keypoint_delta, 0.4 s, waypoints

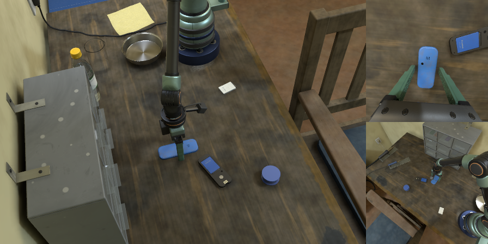R -86 1055 708, 0 100 0, 24 0 -97, 63. Camera 1067, -5 79 60, 100 7 0

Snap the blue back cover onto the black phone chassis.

R500498500505499480495499520
